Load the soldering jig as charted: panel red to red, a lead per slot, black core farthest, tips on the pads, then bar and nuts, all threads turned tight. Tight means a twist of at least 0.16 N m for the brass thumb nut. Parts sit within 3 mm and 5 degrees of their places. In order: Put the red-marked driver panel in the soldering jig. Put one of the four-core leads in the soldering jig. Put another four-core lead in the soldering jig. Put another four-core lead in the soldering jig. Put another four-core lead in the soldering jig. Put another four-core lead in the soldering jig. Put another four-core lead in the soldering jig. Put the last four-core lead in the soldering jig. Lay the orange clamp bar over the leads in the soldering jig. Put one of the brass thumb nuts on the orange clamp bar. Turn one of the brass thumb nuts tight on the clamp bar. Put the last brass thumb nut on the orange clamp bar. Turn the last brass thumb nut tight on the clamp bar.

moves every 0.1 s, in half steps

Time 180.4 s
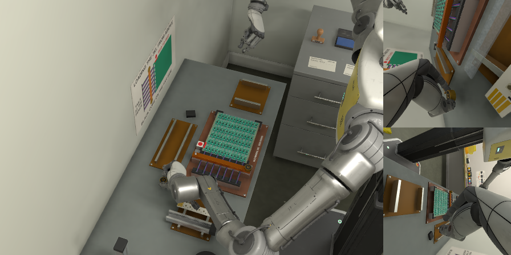C550 R558816615442577472543500410003t516537635i517565636m507547580r489543571e650739636 L482860483440577523466502406009t516467634i517433635m507452574r489457566e546787381

L516418511t501482495m500500497r500499497
L534416526t501482494m500500497r500499497
L552434545t501482494m500500497r500499497
L569462560t502482494m500500497r500499498
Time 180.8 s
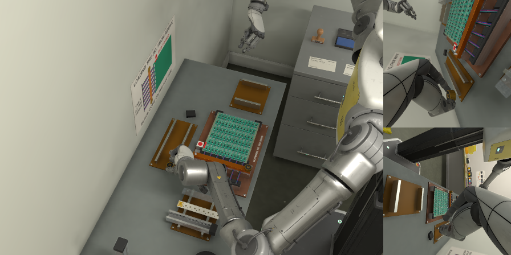C550 R558816615442577472543500410003t516537635i517565636m507547580r489543571e650739636 L490843490440577523466502406009t516467634i517433635m507452570r489455562e547786378

L579486570t501482494m500499498r500499499
L582496574t502482495m500499498r500498499
L579502568t502482495
L571510560t502482495
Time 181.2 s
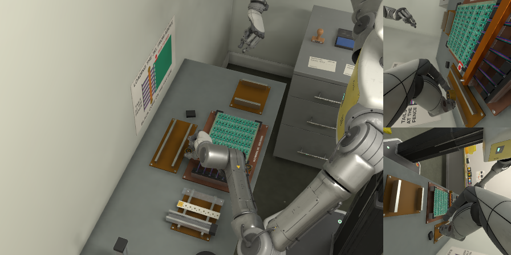C550 R558816615442577472543500410003t516537635i517565636m507547580r489543571e650739636 L506843505440577523466502406010t516467634i517433635m507451567r489453560e553799387

L553518543t502482494
L529528523t502482494
L509526506t502482494
Lt502482494
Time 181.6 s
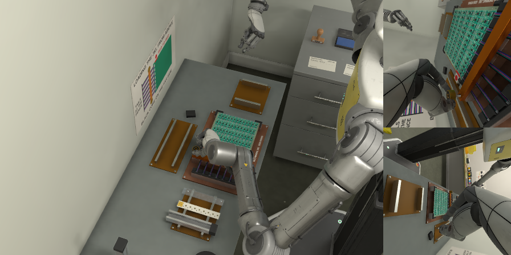C550 R558816615442577472543500410003t516537635i517565636m507547580r489543571e650739636 L511848510440577523467502406009t516467634i517433635m507451567r489453560e558806393

Lt502482495
L502498498t502482495
Lt502482495
L502500498t502482494
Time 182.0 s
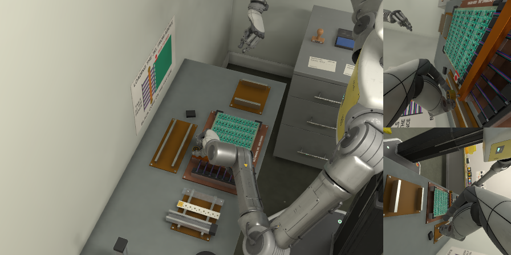C550 R558816615442576472543500410003t516537635i517565636m507547580r489543571e650739636 L511848510440577523466502406009t516467634i517433635m507451567r489453560e558806393

L499504496t502482494
L499508496t502482494
L500508498t502482494
L502506498t502482494
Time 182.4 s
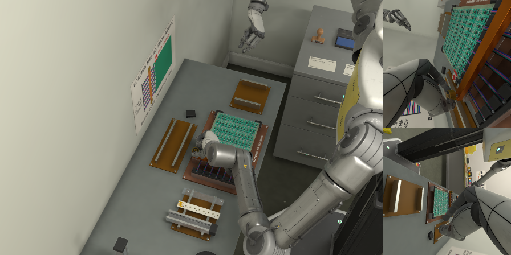C550 R558816615442577472543500410003t516537635i517565636m507547580r489543571e650739636 L511850510440577523466502406009t516467634i517433635m507451567r489453560e558807393

L502504498t502482495
L502504498t502482494
Lt502482494
Lt502482494
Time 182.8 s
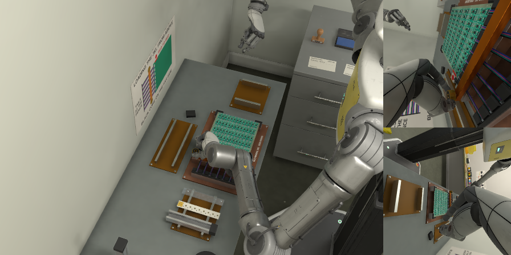C550 R558816615442577472543500410003t516537635i517565636m507547580r489543571e650739636 L511851510440577523466502406010t516468634i517433635m507451567r489453560e559807393

Lt502481494
Lt502481494
Lt501491498i501509498
Lt500501500i500501500
Li500499500
